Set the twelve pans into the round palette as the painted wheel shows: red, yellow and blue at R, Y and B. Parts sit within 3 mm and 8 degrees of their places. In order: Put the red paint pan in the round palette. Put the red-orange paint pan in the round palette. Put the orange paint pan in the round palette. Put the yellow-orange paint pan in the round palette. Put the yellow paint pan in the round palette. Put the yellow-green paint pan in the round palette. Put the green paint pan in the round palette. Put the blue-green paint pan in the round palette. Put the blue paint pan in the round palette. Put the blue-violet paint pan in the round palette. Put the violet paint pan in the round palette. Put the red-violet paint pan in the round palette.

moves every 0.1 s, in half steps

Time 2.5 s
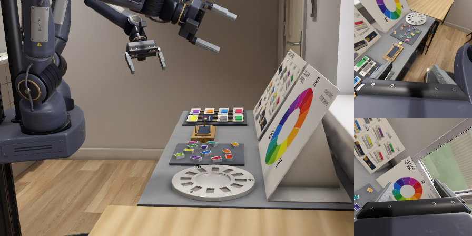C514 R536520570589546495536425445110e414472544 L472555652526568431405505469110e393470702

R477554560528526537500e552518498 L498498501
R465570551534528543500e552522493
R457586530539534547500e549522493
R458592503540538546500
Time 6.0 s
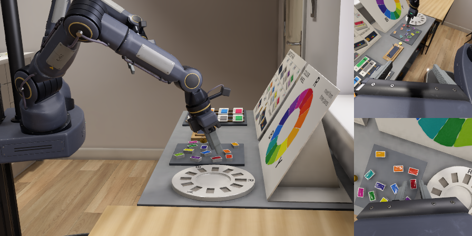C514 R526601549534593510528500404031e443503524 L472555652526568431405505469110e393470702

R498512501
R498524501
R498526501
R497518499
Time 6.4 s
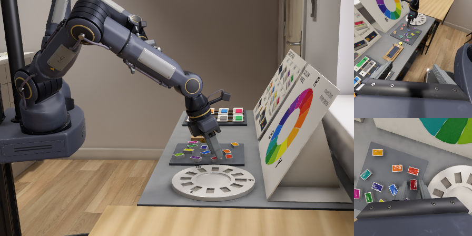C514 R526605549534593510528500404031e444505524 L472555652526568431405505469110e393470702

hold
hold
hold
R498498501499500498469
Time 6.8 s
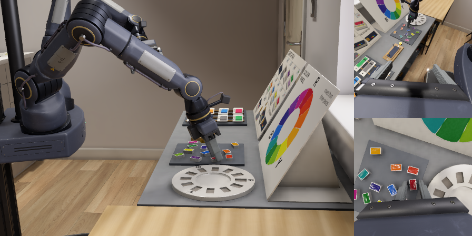C514 R525606549534593510528500404031e445505524 L472555652526568431405505469110e393470702

hold
R498498501500500500500
R498498501
hold
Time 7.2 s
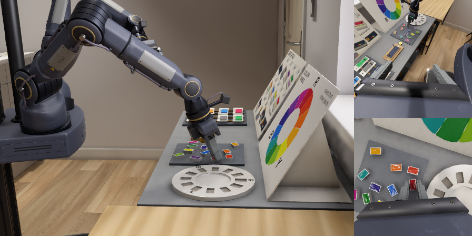C514 R525606549535593510528500404018e445505524 L472555652526568431405505469110e393470702

hold
hold
hold
R498488501
R499470498500502500500
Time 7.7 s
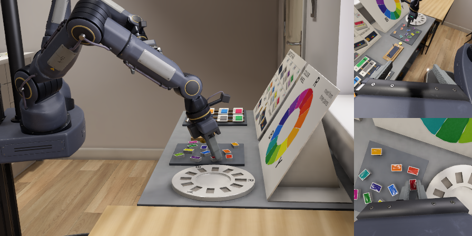C514 R526605549535593510527500404018e444505524 L472555652526568431405505469110e393470702

R503460485500508500500
R511464459500518500500
R517474434500524500500
R522480418500526500500
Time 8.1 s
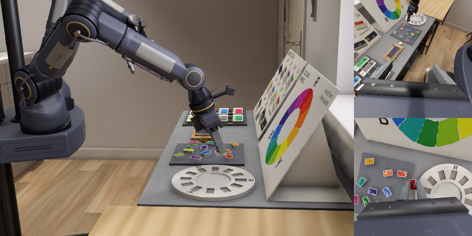C514 R529598539536593505514500401018e442502524 L472555652526568431405505469110e393470702

R522488411500524500500
R523494413499524498500
R524500410497526499500
R523506415500524500500
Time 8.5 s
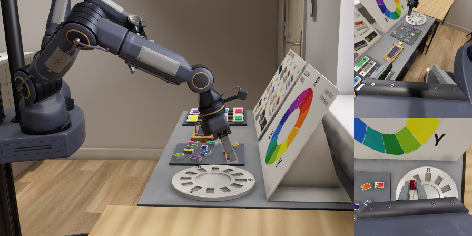C514 R534598519536593498495500400018e443507521 L472555652526568431405505469110e393470702

R520514426500524500500
R514524444499520498500
R508524465497514499500
R503518485
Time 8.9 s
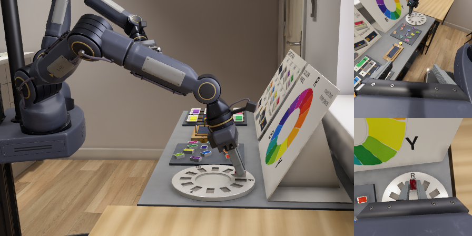C514 R537603508535593494483500402018e446514519 L472555652526568431405505469110e393470702

R500508500
hold
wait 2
R497500502
R497504502
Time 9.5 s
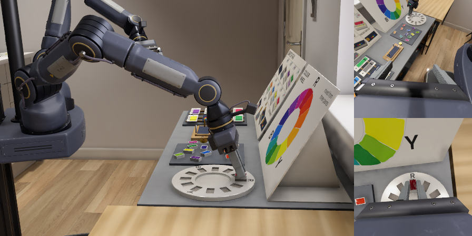C514 R537604509535593494483500402018e446515519 L472555652526568431405505469110e393470702

R498510501
R498512501
R498508501
hold
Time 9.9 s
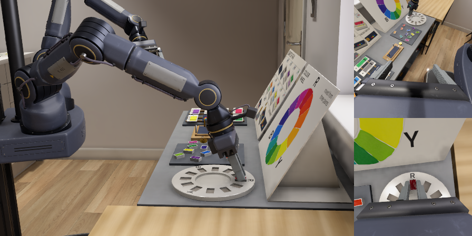C514 R537606509535593494483500402018e447516519 L472555652526568431405505469110e393470702

hold
R497498502500500500510
R497498502500500500508
R498498501
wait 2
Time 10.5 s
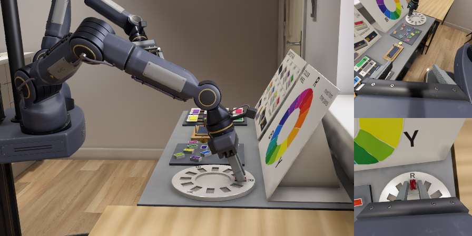C514 R537607509535593494483500402026e447516519 L472555652526568431405505469110e393470702

hold
R498494501
R499480503500502500500
R499466505500506500500
R496466514500518500500
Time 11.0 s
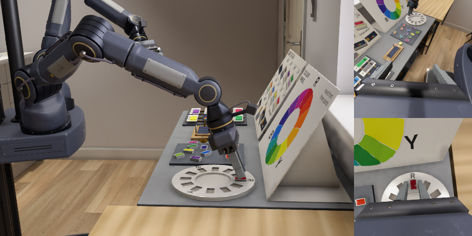C514 R537603509535593493481500402026e446514520 L472555652526568431405505469110e393470702

R497472523499530498500e511464535
R497482532499534498500e518466543
R496486537500536500500
R495486540500536500500
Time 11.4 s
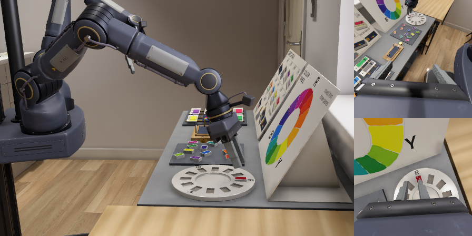C514 R537599515533593485457500410026e449507528 L472555652526568431405505469110e393470702

R497484539500536500500
R494486538500536500500
R495488540500536500500
R495490540500534500500
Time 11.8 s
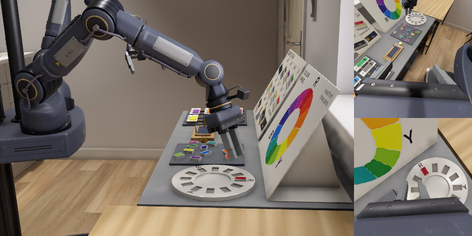C514 R536596523528593477435500424026e452502537 L472555652526568431405505469110e393470702

R495492540500536500500
R496494537498536501500
R497494539498536501500
R495498540500536500500
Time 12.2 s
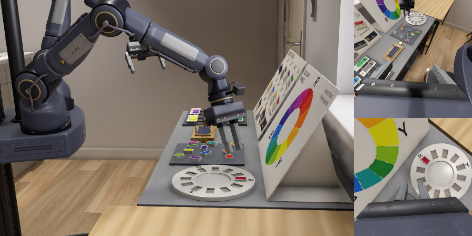C514 R536595532520593470417500444026e456501545 L472555652526568431405505469110e393470702

R495498540500536500500
R495502540500536500500
R495504540500536500500
R494504538500534500500
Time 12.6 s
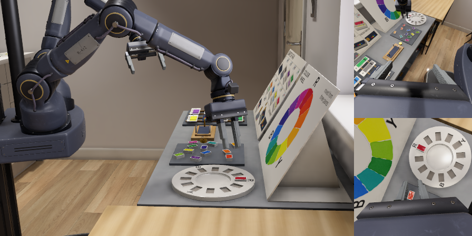C514 R535596540511593465405500469026e460503552 L472555652526568431405505469110e393470702

R495506540500536500500
R495508535500536500500
R496512533500534500500
R497516523500530500500
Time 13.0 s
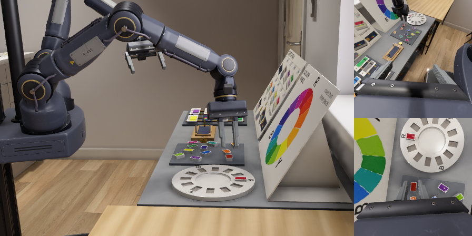C514 R534598548502593464400500495026e465507559 L472555652526568431405505469110e393470702

R497518515500526500500
R497510506500514500500
hold
hold
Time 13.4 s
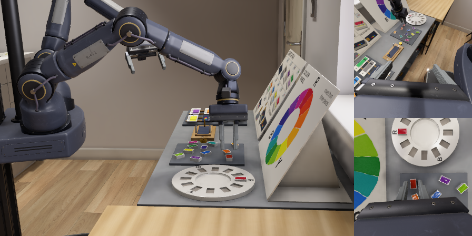C514 R534601550497593464400500507026e467510561 L472555652526568431405505469110e393470702

hold
R498512501
R498524501
R499526498
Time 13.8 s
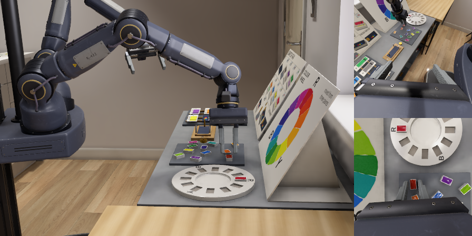C514 R534604550497593464400500507026e467511561 L472555652526568431405505469110e393470702

R499518498
R498510501
hold
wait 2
R497498499500500500474
